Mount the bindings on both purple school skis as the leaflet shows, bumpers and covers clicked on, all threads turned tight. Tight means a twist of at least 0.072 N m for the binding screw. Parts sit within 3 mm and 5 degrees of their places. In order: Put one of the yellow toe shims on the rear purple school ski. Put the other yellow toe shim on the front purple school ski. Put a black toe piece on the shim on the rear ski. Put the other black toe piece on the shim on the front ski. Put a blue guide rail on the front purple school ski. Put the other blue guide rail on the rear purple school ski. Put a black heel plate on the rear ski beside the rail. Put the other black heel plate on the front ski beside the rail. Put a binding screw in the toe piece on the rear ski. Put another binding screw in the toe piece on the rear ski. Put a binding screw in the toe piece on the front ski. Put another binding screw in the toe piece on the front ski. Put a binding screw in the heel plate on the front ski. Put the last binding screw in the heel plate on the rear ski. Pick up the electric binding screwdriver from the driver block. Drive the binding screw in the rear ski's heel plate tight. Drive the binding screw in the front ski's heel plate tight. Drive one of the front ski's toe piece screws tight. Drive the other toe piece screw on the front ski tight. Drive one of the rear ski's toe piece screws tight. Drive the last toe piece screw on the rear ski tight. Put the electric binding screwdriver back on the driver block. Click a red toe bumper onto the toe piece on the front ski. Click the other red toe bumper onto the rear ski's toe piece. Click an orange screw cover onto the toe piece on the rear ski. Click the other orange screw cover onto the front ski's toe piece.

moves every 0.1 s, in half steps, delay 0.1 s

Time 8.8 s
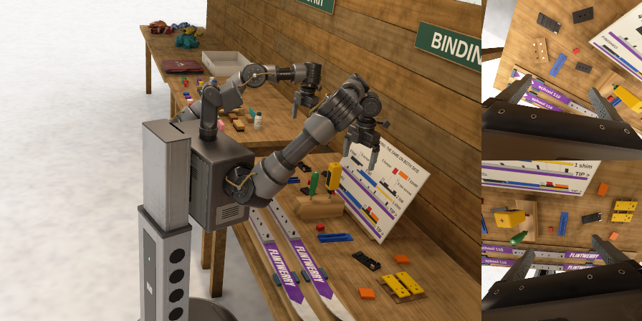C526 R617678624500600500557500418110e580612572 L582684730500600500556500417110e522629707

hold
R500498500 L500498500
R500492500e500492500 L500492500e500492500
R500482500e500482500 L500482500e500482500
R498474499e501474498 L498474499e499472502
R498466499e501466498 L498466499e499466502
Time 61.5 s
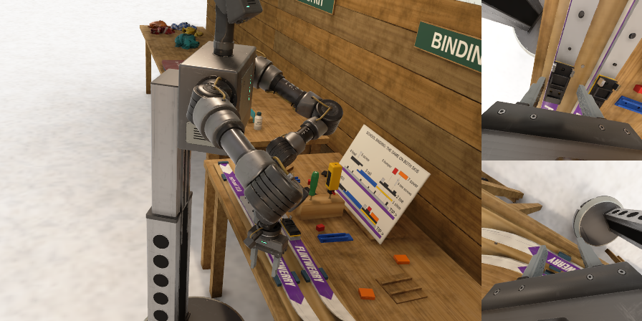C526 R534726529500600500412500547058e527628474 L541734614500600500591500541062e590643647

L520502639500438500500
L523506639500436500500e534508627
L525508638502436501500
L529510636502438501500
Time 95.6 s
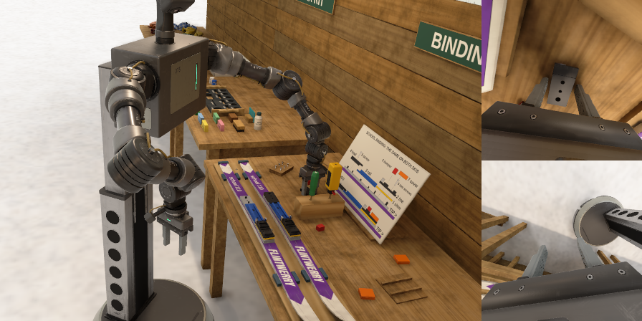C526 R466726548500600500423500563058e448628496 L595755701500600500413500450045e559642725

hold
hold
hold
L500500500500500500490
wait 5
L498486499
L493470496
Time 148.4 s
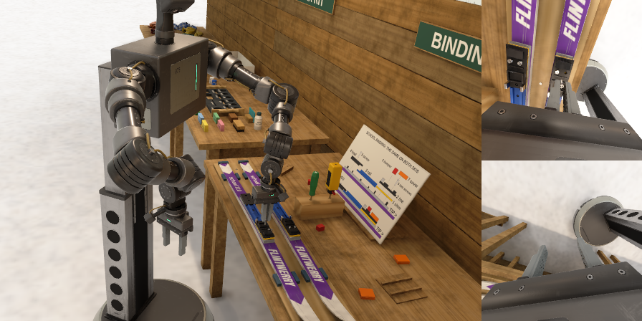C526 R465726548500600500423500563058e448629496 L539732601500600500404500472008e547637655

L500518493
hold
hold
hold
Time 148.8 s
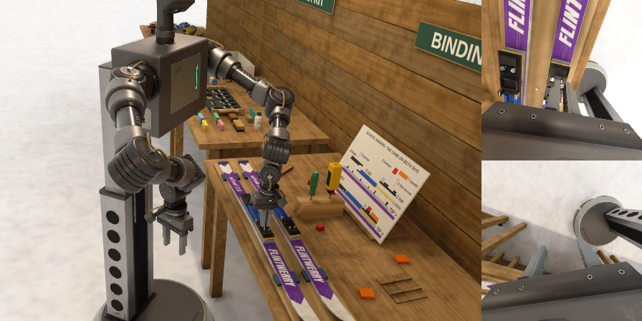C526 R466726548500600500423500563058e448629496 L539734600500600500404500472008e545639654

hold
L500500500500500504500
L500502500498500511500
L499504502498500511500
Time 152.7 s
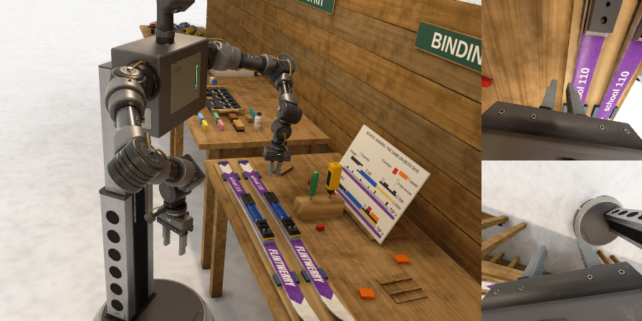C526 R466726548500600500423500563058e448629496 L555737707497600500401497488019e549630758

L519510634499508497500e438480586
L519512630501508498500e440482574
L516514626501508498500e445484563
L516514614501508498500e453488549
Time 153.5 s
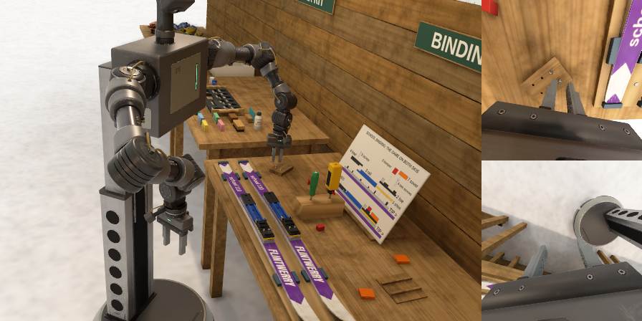C526 R466726548500600500423500563058e448629496 L561742750500600500400500497019e532625778

hold
hold
hold
L500514500
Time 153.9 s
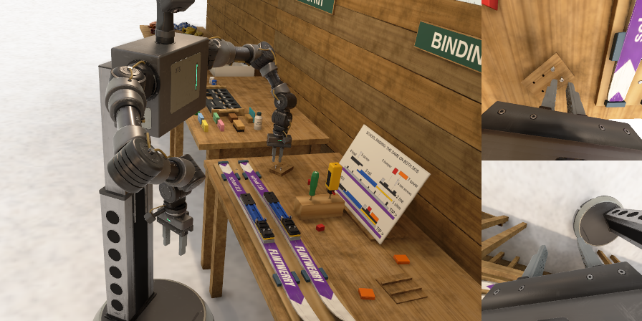C526 R466726548500600500423500563058e448628496 L561742751500600500400500497019e532625778

L501528498
L501532498
L501528498
L500516500
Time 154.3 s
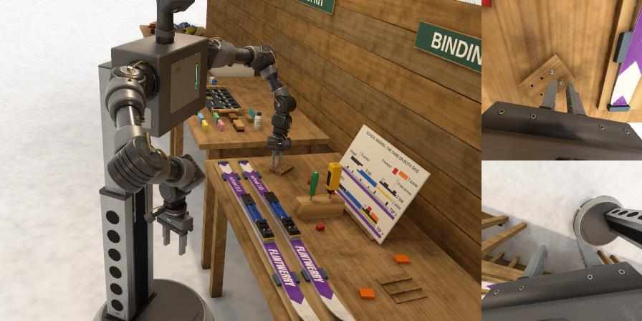C526 R466726548500600500423500563058e448628496 L562747750500600500400500497019e534629775

hold
hold
L500500500500502500488
L500500500
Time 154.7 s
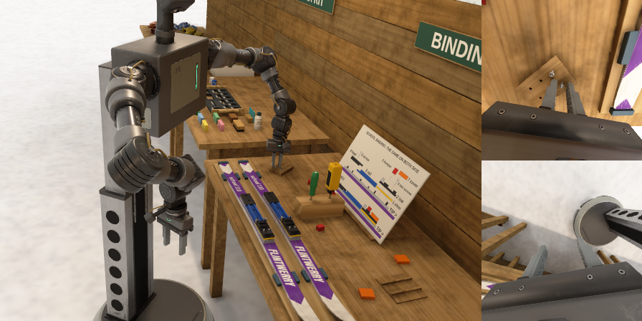C526 R466726548500600500423500563058e448628496 L562749750500600500400500497019e535629775

hold
hold
hold
hold
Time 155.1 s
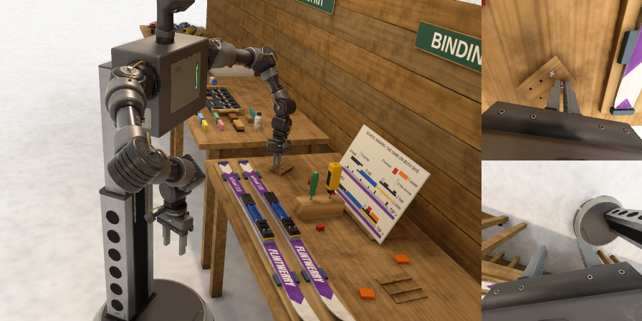C526 R466726548500600500423500563058e448628496 L562749750500600500400500498008e535629775

hold
hold
L500482500
L500464500
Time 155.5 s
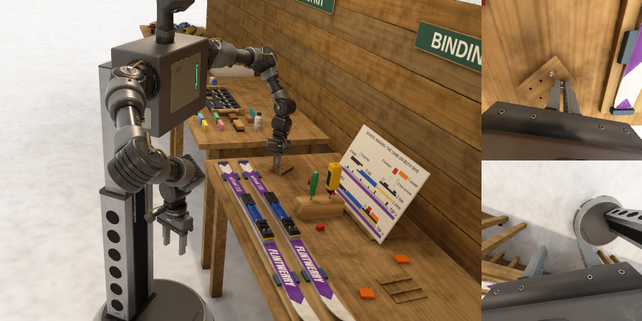C526 R466726548500600500423500563058e448628496 L562749750500600500400500498008e534629776

L498456496
L494460487
L484470460
L474480434
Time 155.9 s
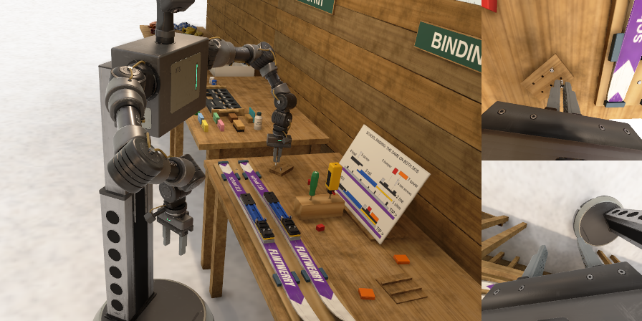C526 R465726548500600500423500563058e448628496 L561740749500600500400500498008e532625778

L464486404
L458488387e544510456
L452488377
L454488378
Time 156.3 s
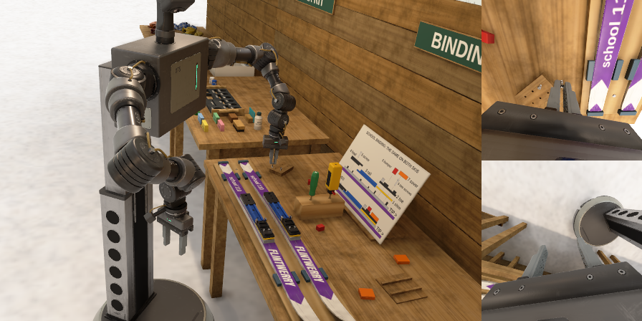C526 R466726548500600500423500563058e448629496 L554738732500600500400500498008e537626774

L451488378
L449488377e564526399
L452488377e565524383
L454488378e561522373
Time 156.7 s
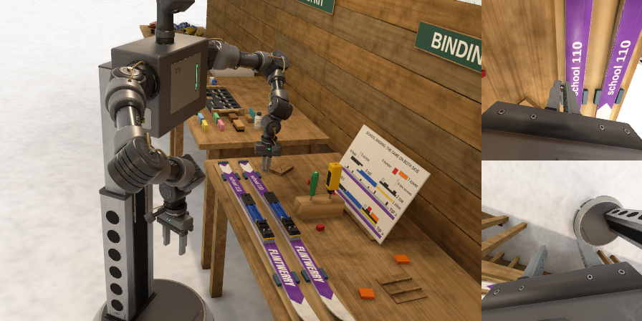C526 R466726548500600500423500563058e448629496 L543735704500600500400500498007e552632751

L452486377502498501500
L451486378
L452486377500500500500
L453488382
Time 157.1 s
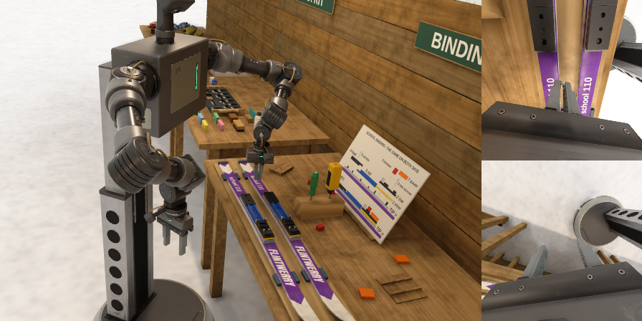C526 R466726548500600500423500563058e448629496 L533732679500600500400500497007e561637722

L459492397e508510368
L468500421e500506398
L480512451
L492520479
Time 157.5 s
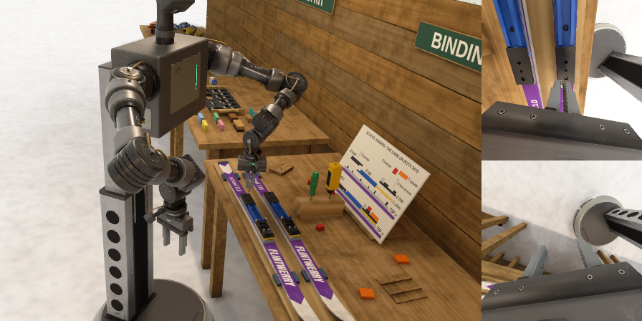C526 R466726548500600500423500563058e448628496 L525732659500600500400500498007e562639700

L498516496
hold
hold
hold
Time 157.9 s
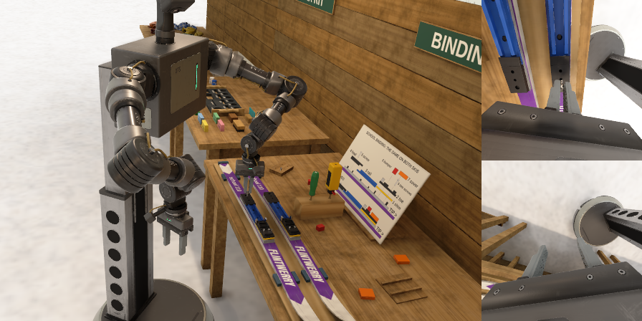C526 R466726548500600500423500563058e448629496 L525734658500600500400500498007e561640700

hold
hold
L502500501
L503502499
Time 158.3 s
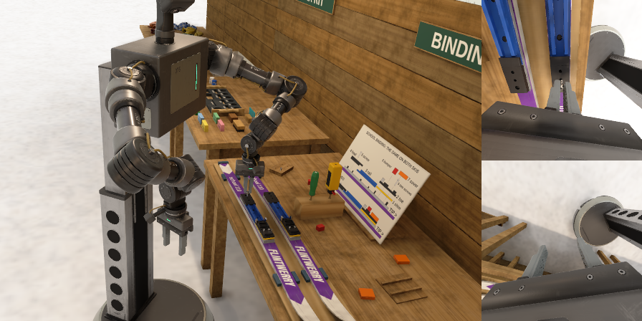C526 R466726548500600500423500563058e448629496 L525734658500600500400500498007e561640700

L504502498
hold
L501502498
L500508500
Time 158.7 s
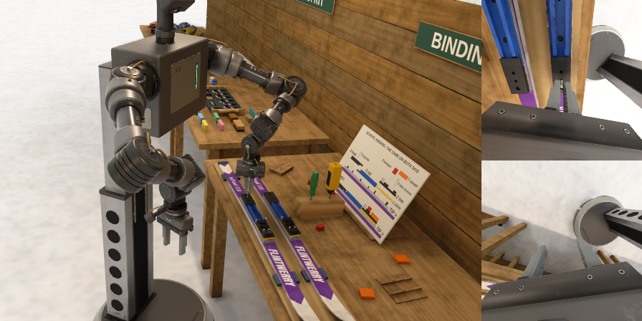C526 R466726548500600500423500563058e448629496 L525734657500600500400500498007e561641700

L499512502
L499512502
L500512500
L500512500
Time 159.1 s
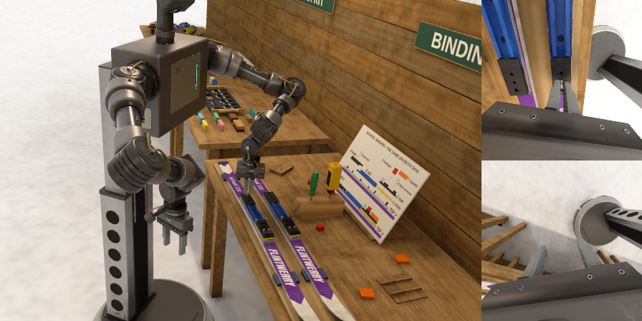C526 R466726548500600500423500563058e448629496 L525737657500600500400500498007e561642700

L500512500
L500508500
hold
hold
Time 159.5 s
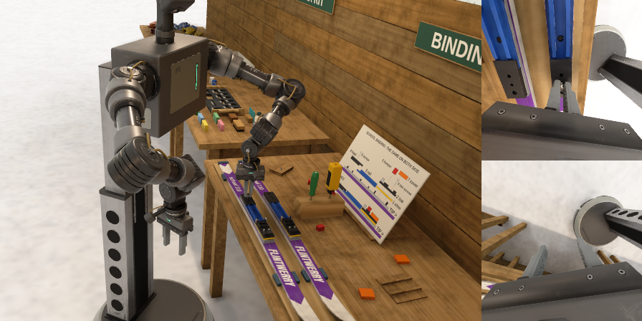C526 R466726548500600500423500563058e448629496 L525739657500600500400500498007e560644700

L500500500500500500508
hold
hold
hold
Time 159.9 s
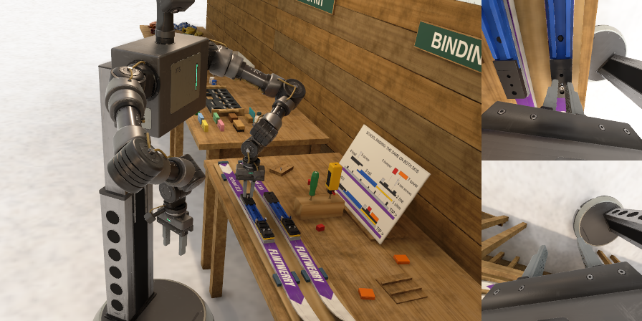C526 R466726548500600500423500563058e448629496 L525739657500600500400500498015e560644700

hold
hold
L499500506
L498502508
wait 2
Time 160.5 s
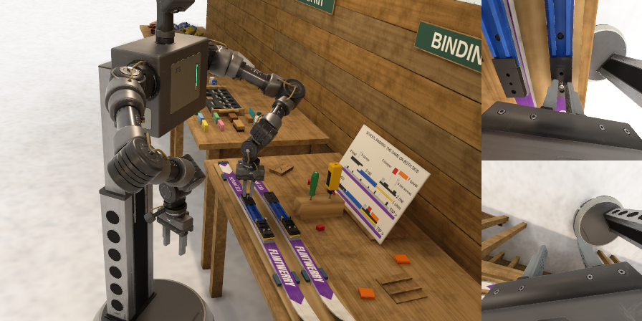C526 R466726548500600500423500563058e448629496 L525739658500600500400500498015e560644701

hold
L500500500500500500491
hold
hold
hold
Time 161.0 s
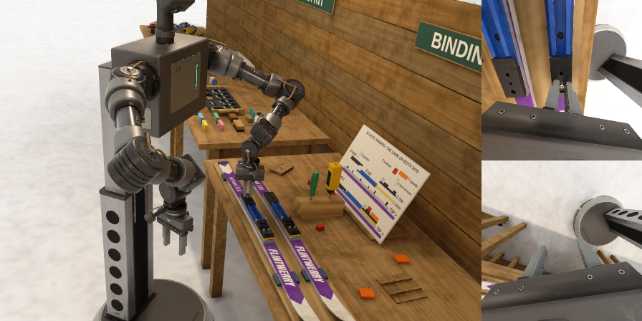C526 R466726548500600500423500563058e448629496 L525739658500600500400500498008e560644701

hold
hold
L499490502
L500482504
L500480504503500499500
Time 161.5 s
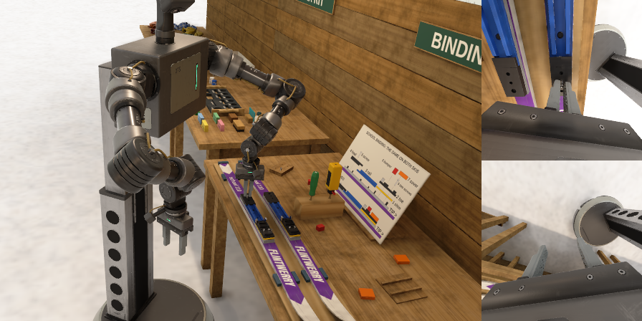C526 R466726548500600500423500563058e448629496 L525737659500600500400500498008e561643701

L499482502506500501500
L499486497514500504500
L501492494519500507500e503474444
L501496494522500506500e502468434
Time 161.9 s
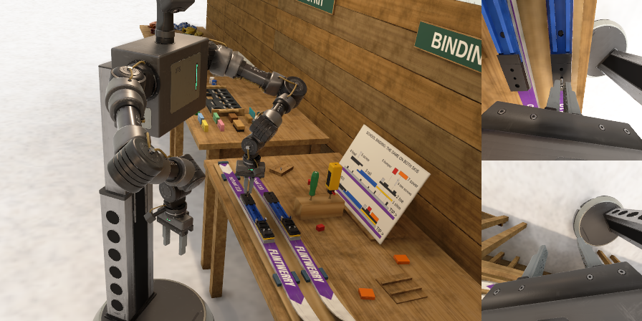C526 R466726548500600500423500563058e448629496 L525735659498600508400498498008e561639695

L501496494520500505500
hold
hold
hold
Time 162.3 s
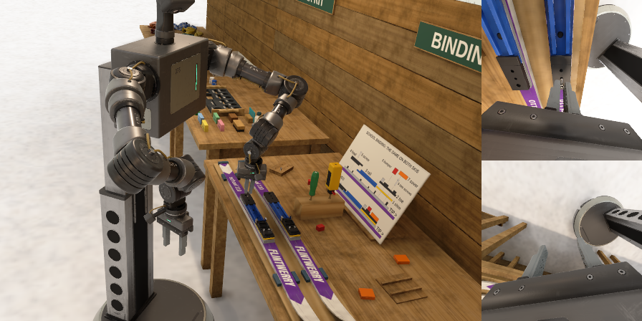C526 R466726548500600500423500563058e448629496 L525734657495598517400496497008e561637687

L501500503
hold
L500500500502500501500
L498502499
